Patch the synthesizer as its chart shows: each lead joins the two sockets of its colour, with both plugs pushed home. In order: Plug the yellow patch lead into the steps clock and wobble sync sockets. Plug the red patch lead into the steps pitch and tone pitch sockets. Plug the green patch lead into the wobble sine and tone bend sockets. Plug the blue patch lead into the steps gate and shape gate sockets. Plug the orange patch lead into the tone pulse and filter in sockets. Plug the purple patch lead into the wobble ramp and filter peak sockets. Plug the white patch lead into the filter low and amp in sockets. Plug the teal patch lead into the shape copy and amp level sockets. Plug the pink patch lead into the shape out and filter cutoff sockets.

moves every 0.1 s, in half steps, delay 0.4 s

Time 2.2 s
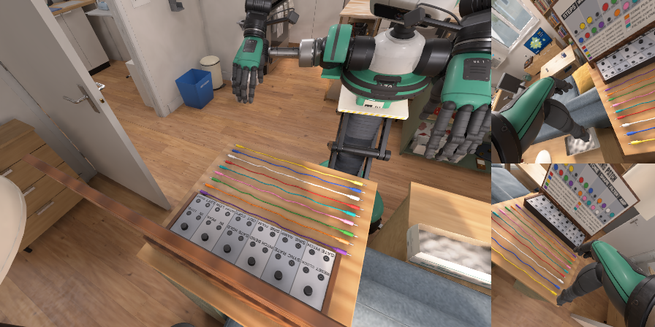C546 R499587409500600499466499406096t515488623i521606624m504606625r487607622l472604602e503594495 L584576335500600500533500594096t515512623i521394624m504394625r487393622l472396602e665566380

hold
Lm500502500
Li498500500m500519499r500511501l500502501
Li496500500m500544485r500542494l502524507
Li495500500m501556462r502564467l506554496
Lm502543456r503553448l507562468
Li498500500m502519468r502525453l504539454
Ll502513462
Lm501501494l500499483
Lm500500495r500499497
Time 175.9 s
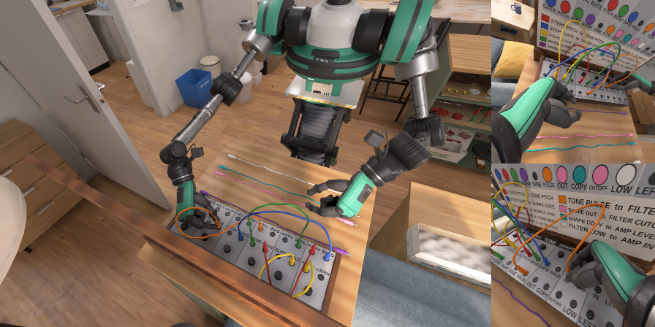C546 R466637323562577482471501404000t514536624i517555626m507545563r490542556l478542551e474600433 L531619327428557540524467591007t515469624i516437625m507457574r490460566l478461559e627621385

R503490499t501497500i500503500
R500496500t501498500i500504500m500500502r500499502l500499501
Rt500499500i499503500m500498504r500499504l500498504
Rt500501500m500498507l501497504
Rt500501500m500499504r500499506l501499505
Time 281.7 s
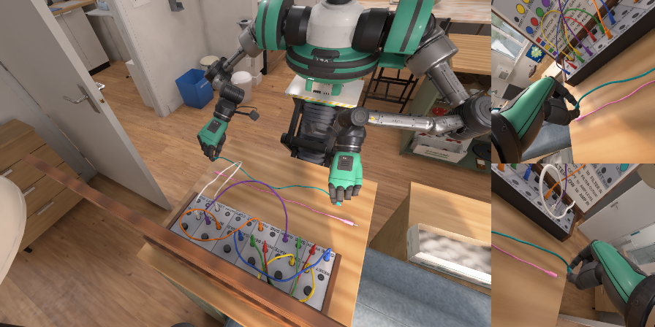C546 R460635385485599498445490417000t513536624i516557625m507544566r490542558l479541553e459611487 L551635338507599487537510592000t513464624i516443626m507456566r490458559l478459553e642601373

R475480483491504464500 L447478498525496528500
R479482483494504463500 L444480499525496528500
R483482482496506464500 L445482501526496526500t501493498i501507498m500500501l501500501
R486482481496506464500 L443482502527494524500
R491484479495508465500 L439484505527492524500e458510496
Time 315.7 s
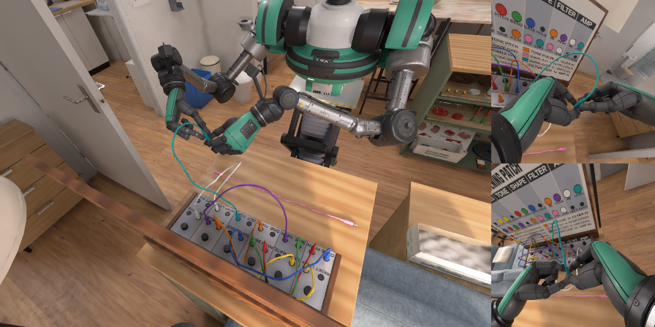C546 R462592364574557464439534428001t513532625i517552626m506544566r490542558l478541553e464613460 L468597362419549532531490595000t515464624i516442625m506456573r490460565l479461558e593607375

hold
Rt501506499i500497499 Lm500500497r500499497l500499498
Rt499500500i500501500
Rt500499500
Rt500499500i499502501 Lm500500497r499499499l500499498
Rt500499499i499503501
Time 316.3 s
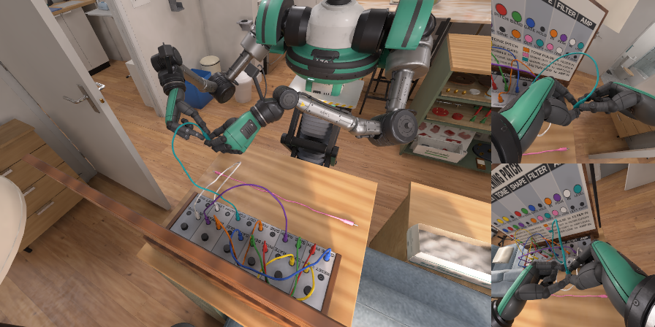C546 R462592364574557464439534428001t513532625i517552626m506544566r490542558l478541553e464613460 L468597362419549532531490595000t515463624i516443625m507456568r491460560l479461554e593607375

Rt500498499i499504501
Rt501494499i498511500m500499503r500499502l500499502 Lt502489497m500499499r500499499l500499499
Rt502495499i499513500m500499505r500499505l501499504
Rt502498500i499509499m500500506r500500504l500500503
Rt501502500i500503499m500500502r500500504l500500503 Lt502489496r500498499
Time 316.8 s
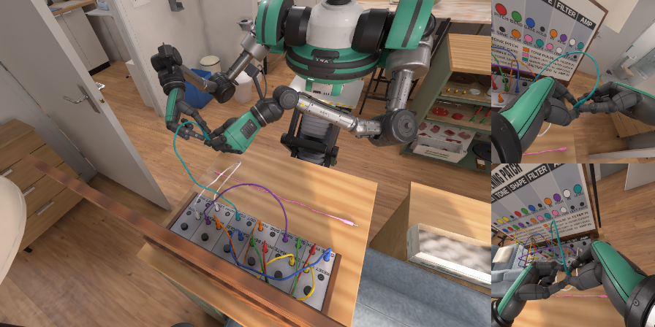C546 R462592364574557464439534428005t513529626i516553626m506544566r490542558l478541553e464613460 L468597363419549532531490595000t515463624i516443625m507456564r490459557l479459552e593607375

Rt501505500m500500502
Rm500500502l500500502
Rr500500502
Rt500502500m500500502
R502498501497502503500t500501500r500499502l501499502
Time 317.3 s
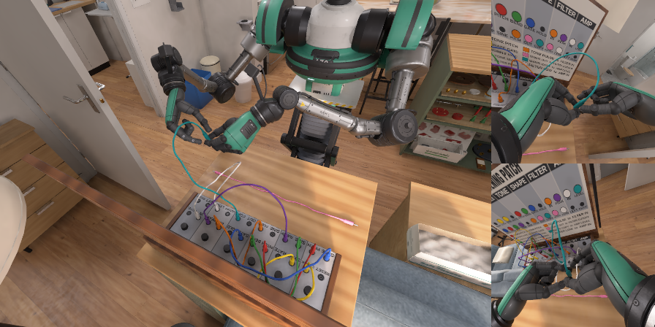C546 R462592364574557464439534428013t515525625i515564626m506544571r490541563l478540557e464613460 L468597362419549532531490595000t515464624i516443625m507455563r490457556l478458551e593607375

R506498502490502509500
R508496506486504514500l501499501
R510496506486504514500
R509496504489502511500
hold
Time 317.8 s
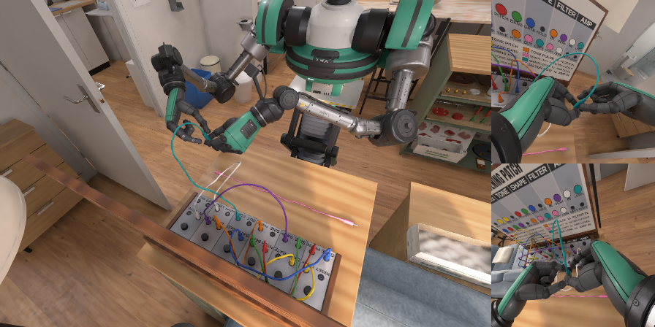C546 R462592364573558462438531428009t515529625i515564625m507543574r490541566l478540559e465614461 L468597362419549532531490595000t515464624i516443625m507455563r490457556l478458551e593607375

hold
hold
hold
hold
hold
